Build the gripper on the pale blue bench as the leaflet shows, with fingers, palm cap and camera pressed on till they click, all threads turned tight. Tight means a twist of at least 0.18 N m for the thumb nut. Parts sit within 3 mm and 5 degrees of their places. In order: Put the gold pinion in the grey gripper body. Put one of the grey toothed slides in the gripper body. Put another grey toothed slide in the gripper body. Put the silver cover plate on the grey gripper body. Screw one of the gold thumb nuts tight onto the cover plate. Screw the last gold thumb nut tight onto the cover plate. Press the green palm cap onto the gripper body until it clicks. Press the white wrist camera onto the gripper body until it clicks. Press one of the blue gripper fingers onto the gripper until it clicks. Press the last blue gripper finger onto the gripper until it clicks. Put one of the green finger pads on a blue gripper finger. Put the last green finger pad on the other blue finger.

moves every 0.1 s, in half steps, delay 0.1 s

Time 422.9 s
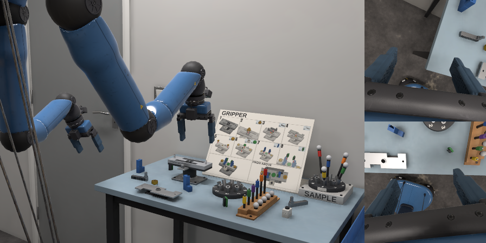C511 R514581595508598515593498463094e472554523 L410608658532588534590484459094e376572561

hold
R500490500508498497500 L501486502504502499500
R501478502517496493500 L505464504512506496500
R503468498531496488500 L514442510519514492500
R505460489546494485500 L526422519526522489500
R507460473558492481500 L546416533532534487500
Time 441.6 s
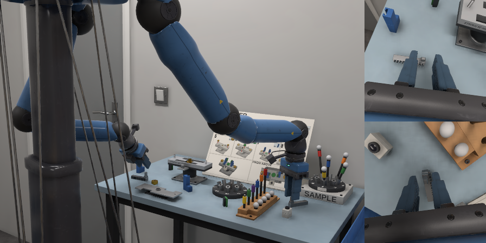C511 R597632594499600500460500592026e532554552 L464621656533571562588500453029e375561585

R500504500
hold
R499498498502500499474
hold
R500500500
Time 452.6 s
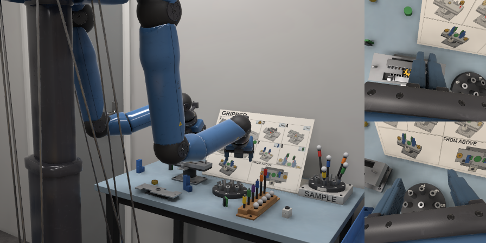C511 R555606633511566574599500486076e494571532 L522605665532581549583501445008e428571609

L502530499
L497516500
L497504500
hold
hold
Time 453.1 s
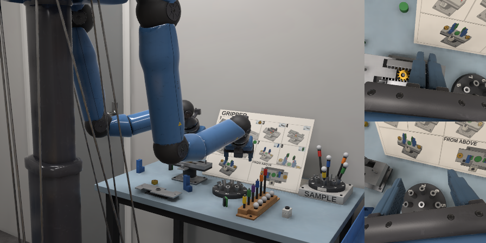C511 R555606633511566574599500486076e494571532 L522609665533581549583500445008e428571609

L498504501
L498506501
L497508500
L499506498
L500504500
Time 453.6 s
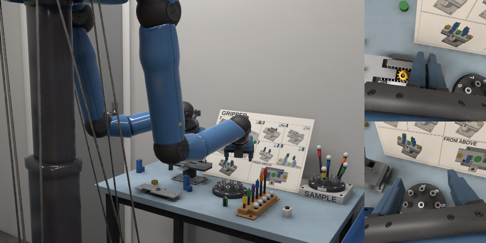C511 R555606633511566574599500486076e494571532 L522611665533581549583500445008e428571609

L500502500
L500502500503500498500
L500500500508500494500
L499498498516500488500
L498496497520500486500
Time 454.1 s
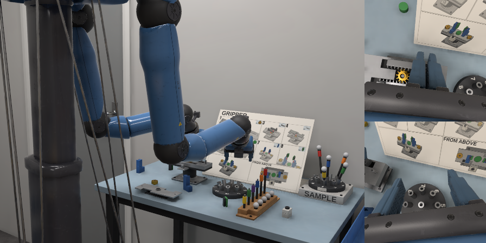C511 R555606633511566574599500486076e494571532 L522611665536576554583500445008e425571608

L499500498513500491500
R500500500 L500506500505500497500
hold
L501502502
hold
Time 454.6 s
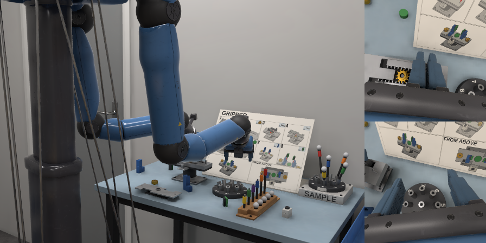C511 R555606633511566574599500486076e493571532 L521612665539571559583500445008e422571607

hold
L500504500
L500508500
L500510500
L500508500
hold
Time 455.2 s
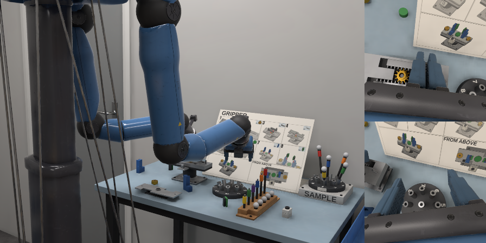C511 R555606633511566574599500486076e493571532 L521614665539571559583500445008e422571607

hold
L500502500500500500513
hold
hold
hold
hold
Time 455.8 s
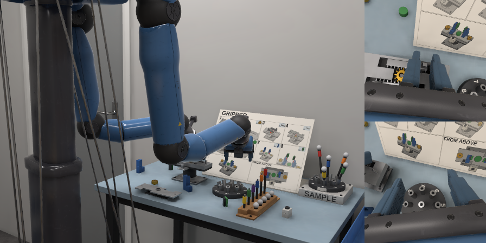C511 R555606633511566574599500486076e493571532 L521614665539571559583500445021e422571607

hold
R491486491500494490500 L494482492
R480474482500486480500 L487462485500498500520
R463476480495472469500 L485440486500496500500
R448484483489458457500 L483420493500492500500
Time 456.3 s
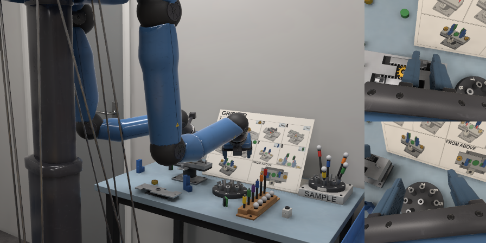C511 R551602630511566575599486498076e490572528 L520607663538571560584500446024e420572606

R439494487484446450500 L472406503500486500500
R437502491483438448500 L462398512500482500500
R437506494482434447500 L447402526500480500500
R439508494482432447500 L432412536500478500500
R442508495483432448500 L421424544501476502500
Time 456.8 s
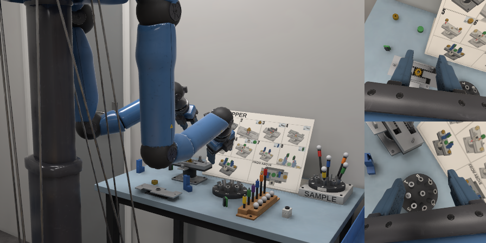C511 R533602627504573568564446554076e485572523 L507580667529571565592499460041e421572606

R445508495484430450500 L414434552501474502500
R445506495485430452500 L409444558500474500500
R447508494486430453500 L406452560500474500500
R449508495487428455500 L407460559501478502500
R449508495486426456500 L410466557501480502500
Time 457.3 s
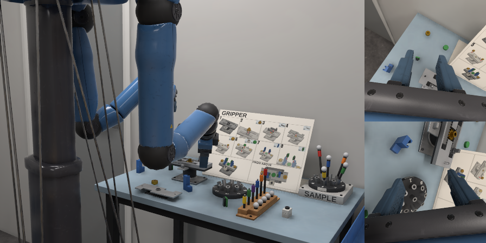C511 R519605625498581558488442581076e484572521 L482566682514571569598499481041e419572607

R449508495487426458500 L421482552501484502500
R451508493488424459500 L438498540501488502500
R451508493488422459500 L461514525500492500500
R451510493489424461500 L481520511
R451512493489422464500 L493514505501498502500
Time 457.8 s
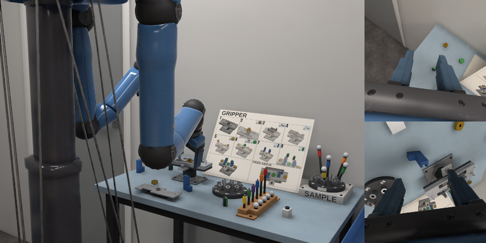C511 R505607623495589545418470549076e485572522 L468566690507571570600499490041e416572606

R451512493488420467500 L498504501
R451514493489420468500
R450518492488420469500 L500500500
R450524492485420472500
R450526492484420474500
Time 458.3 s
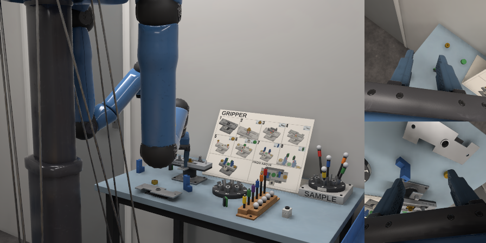C511 R491612621494595529403501477076e486572526 L468566691507570571600500491041e416572606

R451532491481420477500
R457540491478424479500
R468542493477436485500
R477542492477448489500
R488536494481466494500
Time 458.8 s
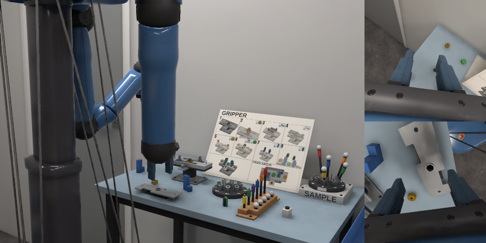C511 R481623619499600507439505421076e485571535 L468567691507570571600500491041e416572606

R495528496486484498500
R498514497493494500500
R500504497
hold
hold
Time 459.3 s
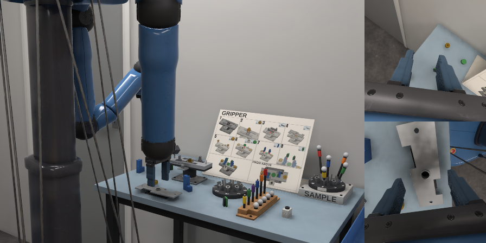C511 R480627618500600500445500416076e484571539 L468567691507570571600500491041e416572606

R500518500
R498536501
R498536501
R500526500
R500514500
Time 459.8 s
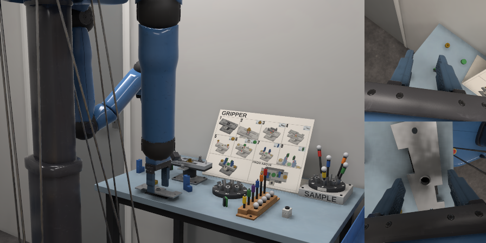C511 R480634618500600500445500416076e484571539 L468567691507571571600500491041e416572606

hold
hold
R500500500502500499471
hold
hold
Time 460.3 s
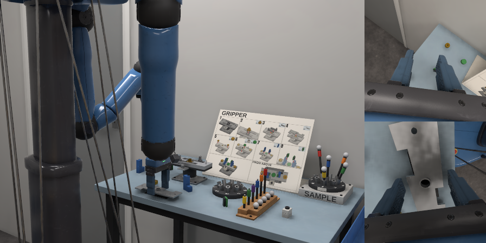C511 R480635618500600501445501416066e484571539 L468567691507570571600500491041e416572606

hold
hold
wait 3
R500480500
R501456502
R508438511
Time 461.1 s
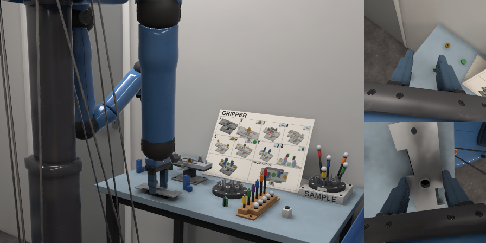C511 R480632618500600501445501416059e484571538 L468567691507571571600500491041e416572606

R517426524
R531424547
R543430567
R554444582
R561458589
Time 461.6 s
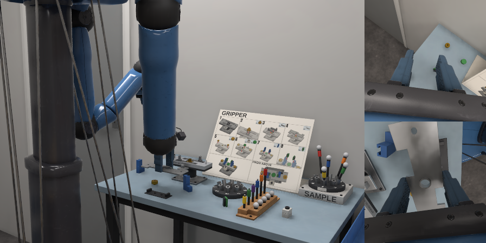C511 R488613631500600501445501416059e486566554 L468566690507570571600500491041e416572606

R564468592
R562472593
R559480586
R554492579
R540510560
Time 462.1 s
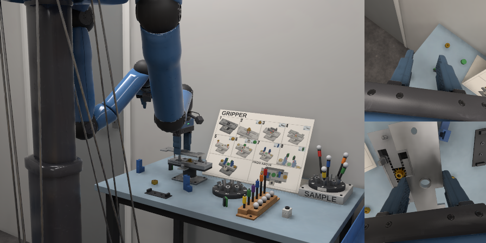C511 R505606656500600500445500416059e494552579 L468567691507570571600500491041e416572606

R525526539
R511530519
R503524505
R499514498
R498504497500500500500
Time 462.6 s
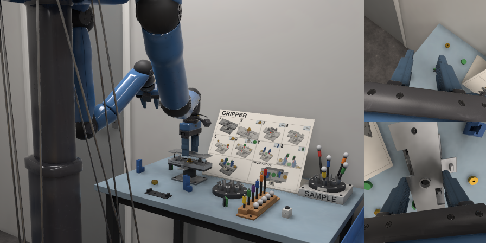C511 R510612663500600500445500416059e496548584 L468567691507571571600500491041e416572606

hold
hold
R498504501
R498508501
R500508500
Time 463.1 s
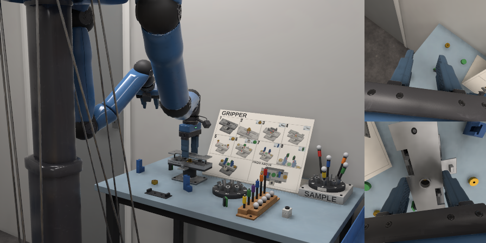C511 R509613663500600500445500416059e496547585 L468567691507571571600500491041e416572606

R500506500
R500506500
R500506500
R500504500
hold
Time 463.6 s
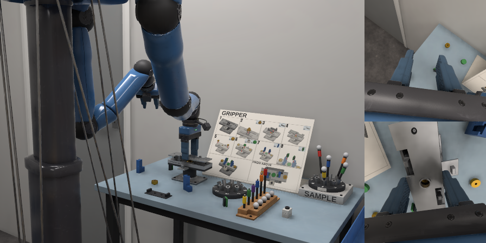C511 R509616663500600500445500416059e496547585 L468567691507570571600500491041e416572606

hold
R499504498
R500508500
R500508500
R500508500
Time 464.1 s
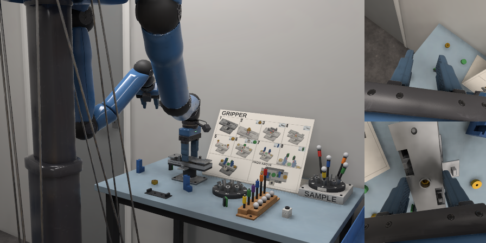C511 R509617663500600500445500416059e496547585 L468567691507570571600500491041e416572606

R500508500
R500506500
R500504500
hold
hold
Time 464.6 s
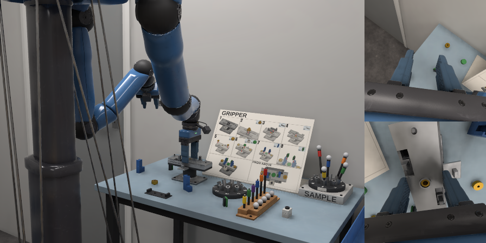C511 R509619663500600500445500416059e496546586 L468567691507570571600500491041e416572606

hold
R500502500500500500511
hold
hold
hold
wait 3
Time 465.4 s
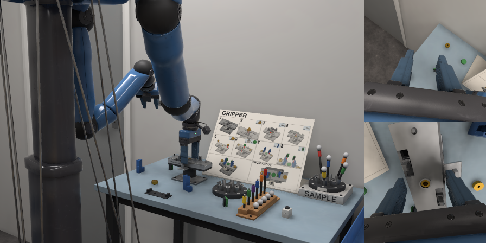C511 R509619663500600500445500416070e496546586 L468567691507571571600500491041e416572606

hold
R499480498
R500460500500500500471
R500440500
R499424498
R499408498
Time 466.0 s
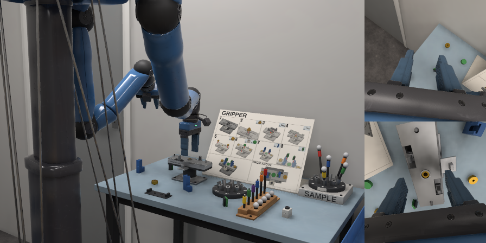C511 R509606663500600500445500416053e496547584 L468567691507571571600500491041e416572606

R500410500
R500460500
R500516500
R500536500
R500528500
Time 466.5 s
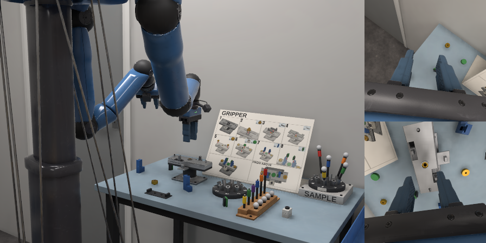C511 R509599663500600500445500416041e496547585 L468567691507570571600500491041e416572606

R500516500
hold
hold
hold
B502500497
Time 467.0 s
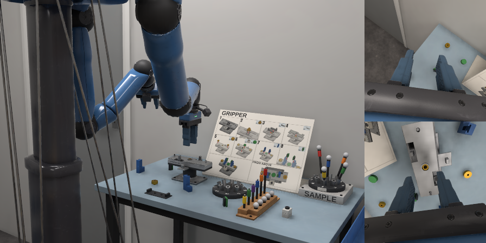C511 R509601663500600500445500416041e496547585 L468566691507570571600500491041e416572606

B508498487
R502500499 B515496475
B522495464
B527494456
B529493452
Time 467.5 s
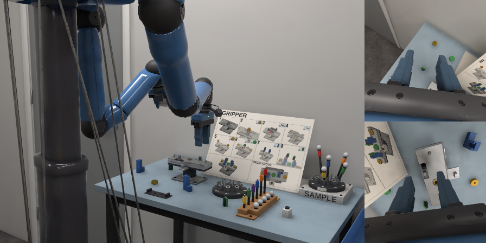C511 R529601659500600500436500423041e508547582 L491566691514570570598500480041e430572612

B528493452
B525494457
B520495465
B513497476
B506499489
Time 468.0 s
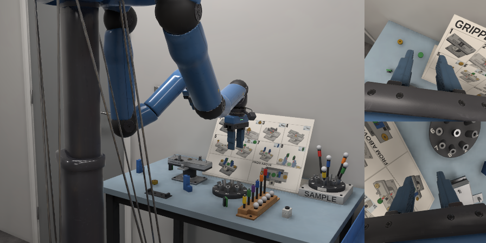C511 R557602649500600500426500433041e523547577 L523567686524571567594500466041e451572617

hold
hold
hold
hold
hold
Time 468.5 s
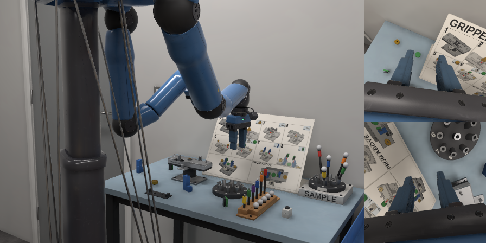C511 R556601649500600500426500433041e523547577 L523566686524570567594500466041e451572618

L497490502499492491500
L489480508496482481500
L480492524491468470500
L479508540484452464500
L481520548480442458500
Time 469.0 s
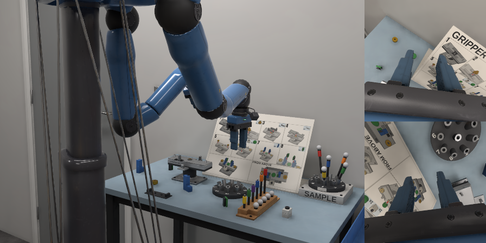C511 R556601649500600500426500433041e523547577 L520565691523570567597478490041e452572618

L483526549478436452500
L487528547477432450500
L487526544477432450500
L486526542478432449500
L486524542481432450500
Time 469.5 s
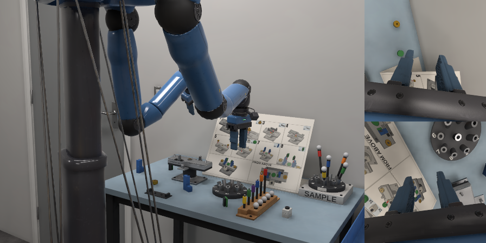C511 R557601649500600500426500433041e523547577 L516573704515575564562442553041e456571623

L486522539481432450500
L487524537479430451500
L488526535481430452500
L490526534482430451500
L492526533482428451500
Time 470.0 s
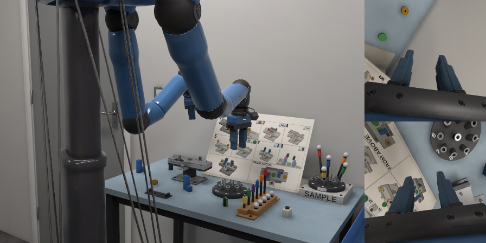C511 R556601649500600500426500433041e523547577 L512580715511580559485443581041e459571628

L491530531481428452500
L489532530480428455500
L490532527481428457500
L491534526481426457500
L494536522480426458500
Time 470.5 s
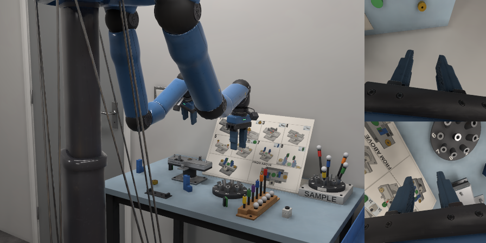C511 R556601649500600500426500433041e523547577 L510590723509586550417478552041e461569634

L492538520479424461500
L492540520479424464500
L493544517479424464500
L494544516478422466500
L495546513478420469500
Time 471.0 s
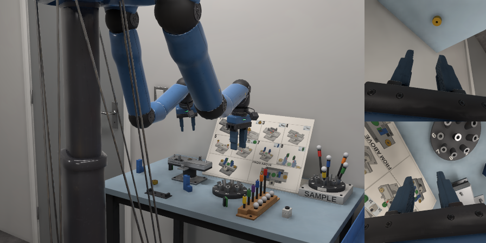C511 R556601649500600500426500433041e523547577 L508602729508592538403516481041e463568640

L495548511477420472500
L496552508477420475500
L496554508475420479500
L496558505473420483500
L497556502473424487500
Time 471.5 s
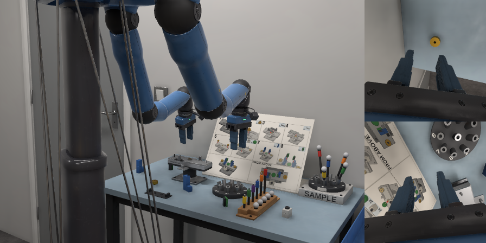C511 R556601649500600500426500433041e523547577 L507617731505598521450520416041e466564649

L497552500475434493500
L496546498477448499500
L497536495479466505500
L498526494483482507500
L499514496491492504500
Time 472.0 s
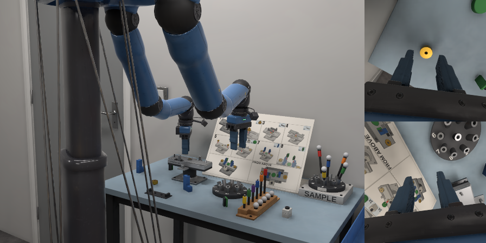C511 R556601649500600500426500433041e523547577 L506629731500600501490501400041e470558659

hold
hold
hold
hold
L498520501
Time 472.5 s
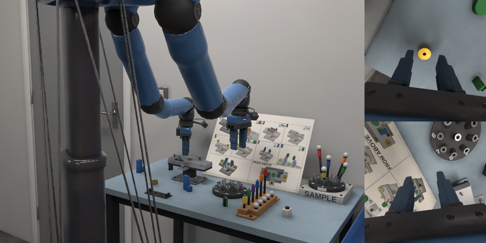C511 R556601649500600500426500433041e523547577 L506629730499600500491500400041e471558660

L497538502500502497500
L498540501
L500530500
L500516500
hold
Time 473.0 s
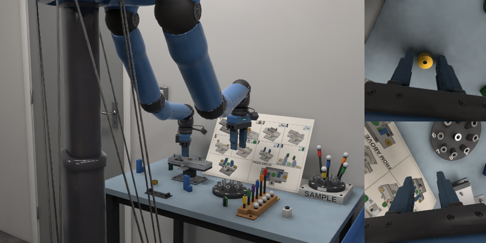C511 R556601649500600500426500433041e523547577 L506638731501600500490500400041e471556662

hold
L500498500500500500472
hold
hold
hold
hold
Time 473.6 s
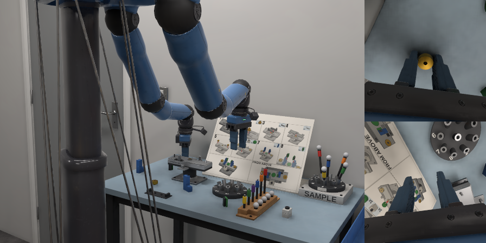C511 R556601649500600500426500433041e523547577 L506638731501600500490500400024e471556662

hold
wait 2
L500478500506500498500
L502452499513500493500
L503426490513500493500
L504408478509502496500
